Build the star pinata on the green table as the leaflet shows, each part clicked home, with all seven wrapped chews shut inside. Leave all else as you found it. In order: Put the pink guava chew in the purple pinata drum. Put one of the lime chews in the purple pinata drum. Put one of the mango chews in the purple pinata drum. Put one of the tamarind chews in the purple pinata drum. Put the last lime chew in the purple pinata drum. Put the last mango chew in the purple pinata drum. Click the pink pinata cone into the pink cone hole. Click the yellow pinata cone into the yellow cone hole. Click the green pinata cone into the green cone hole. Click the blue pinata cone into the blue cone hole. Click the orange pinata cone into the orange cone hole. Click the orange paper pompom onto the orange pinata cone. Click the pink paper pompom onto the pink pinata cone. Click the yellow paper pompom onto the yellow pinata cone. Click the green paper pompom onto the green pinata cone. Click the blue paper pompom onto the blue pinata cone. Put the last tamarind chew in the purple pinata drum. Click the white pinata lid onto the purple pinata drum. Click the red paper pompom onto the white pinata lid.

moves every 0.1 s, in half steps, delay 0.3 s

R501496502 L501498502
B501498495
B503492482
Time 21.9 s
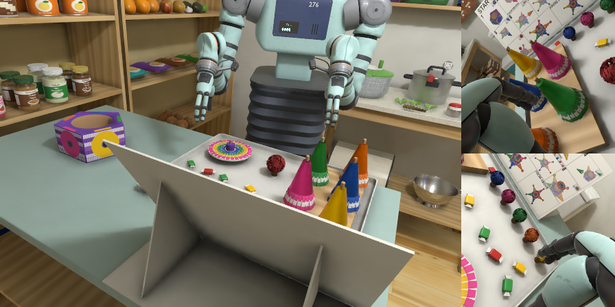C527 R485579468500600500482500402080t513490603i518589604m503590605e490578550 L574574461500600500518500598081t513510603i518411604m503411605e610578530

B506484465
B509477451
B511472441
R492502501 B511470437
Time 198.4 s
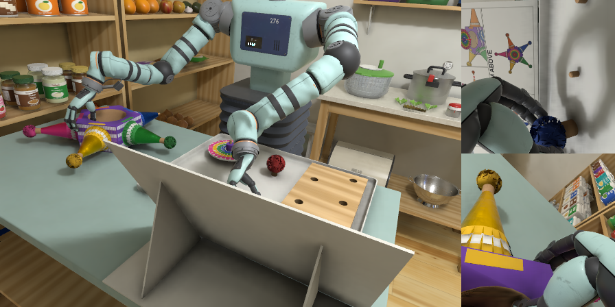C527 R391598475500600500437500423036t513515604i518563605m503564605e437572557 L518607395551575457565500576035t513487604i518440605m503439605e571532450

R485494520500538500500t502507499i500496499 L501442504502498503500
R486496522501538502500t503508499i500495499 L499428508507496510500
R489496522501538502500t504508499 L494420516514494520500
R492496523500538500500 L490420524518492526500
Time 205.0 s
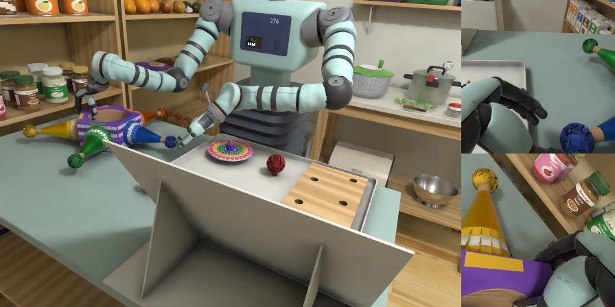C527 R384598498500600500408500538035t513515605i518563605m503563605e452576544 L470599464434569530525483595038t511488604i518438606m503437605e575555458

L560496422496474488500e531478488
L560496422498474487500e526478492
L560496422497474485500e523478491
R504498502500500500500t503507499 L560496422497472485500e519480492
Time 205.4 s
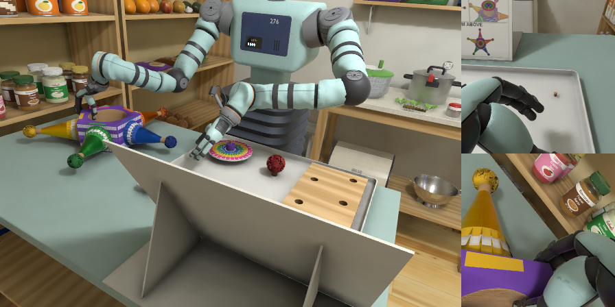C527 R384599498500600500408500538035t513515605i518564605m503563605e452576544 L483599446436575516505483598053t512494604i518428606m503428605e584550454

R513498505500496500500 L560496422497472485500e515482494
R526496509500490500500 L560494422498474487500e513482494
R541496513500482500500e520526528 L560494422498474487500e508482494
R553498517500478500500t499507499m501498500 L560496422497474485500e504486495
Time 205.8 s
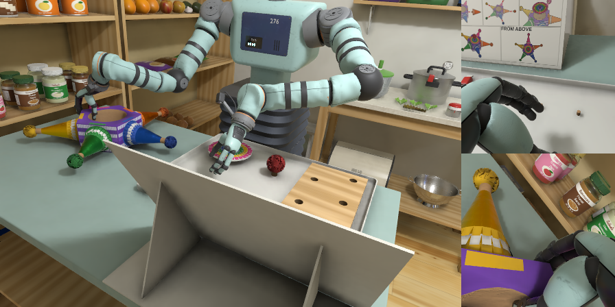C527 R385599498500600500407500538035t513516605i518564605m503563605e452576544 L496599428443582502483485597053t513494604i518428606m503428605e590546452

R557498519500478500500 L560494422495474486500e499488496
R557498519500476500500 L560496422495472486500e495490496
R559498518502476499500t495507499 L557494421498472487500e488490496
R559498518502476499500 L557496421498474487500e483492497
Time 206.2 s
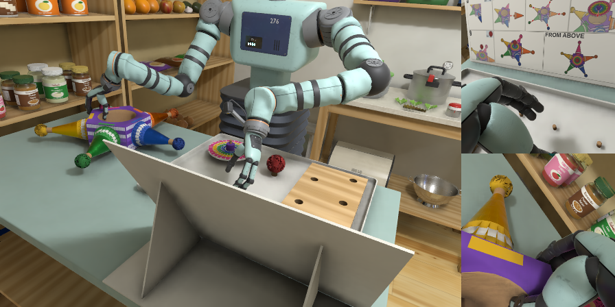C527 R394599500500600499403500525035t517516605i518564605m503563605e457582550 L509599409452587491463489592053t513494604i518428606m503428605e593541451

R559498518502476499500 L555500425496476488500e479496498
R558498516502476499500 L549502434496478488500
R546500514499480498500e516514533 L533516457496484491500
R532500511499486498500e499508530 L518528477497490495500
